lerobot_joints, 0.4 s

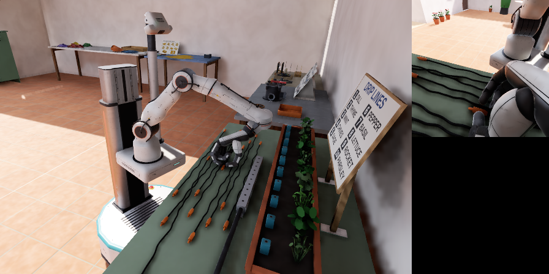R joints -29 32 85 -71 133 149, 528 99 810, 20 -48 -86, -92 -40 1, 6, tips 24 47 155, 25 87 157, 9 62 106, -14 57 94, -31 56 84. Torso joints 306. Base. Camera 1108 -687 1420, -60 68 -43, 74 67 3
{"j1.pos": -28.6, "j2.pos": 32.4, "j3.pos": 84.6, "j4.pos": -70.7, "j5.pos": 133.3, "j6.pos": 148.9, "grip.pos": 4, "thumb_x.pos": 24.1, "thumb_y.pos": 47.2, "thumb_z.pos": 154.5, "index_x.pos": 25.2, "index_y.pos": 87.2, "index_z.pos": 157.0, "middle_x.pos": 8.5, "middle_y.pos": 62.0, "middle_z.pos": 105.8, "ring_x.pos": -14.2, "ring_y.pos": 56.7, "ring_z.pos": 93.8, "little_x.pos": -30.7, "little_y.pos": 55.5, "little_z.pos": 84.4, "t1.pos": 306.0, "forward.pos": 0.0, "left.pos": 0.0, "turn_left.pos": 0.0}

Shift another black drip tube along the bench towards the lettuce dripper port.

{"j1.pos": -28.5, "j2.pos": 32.9, "j3.pos": 85.5, "j4.pos": -68.7, "j5.pos": 130.5, "j6.pos": 151.3, "grip.pos": 4, "thumb_x.pos": 24.0, "thumb_y.pos": 46.5, "thumb_z.pos": 154.4, "index_x.pos": 24.9, "index_y.pos": 87.1, "index_z.pos": 157.0, "middle_x.pos": 8.4, "middle_y.pos": 62.1, "middle_z.pos": 106.0, "ring_x.pos": -14.2, "ring_y.pos": 56.9, "ring_z.pos": 93.8, "little_x.pos": -29.8, "little_y.pos": 55.6, "little_z.pos": 83.9, "t1.pos": 306.0, "forward.pos": -0.1, "left.pos": -0.1, "turn_left.pos": 0.0}
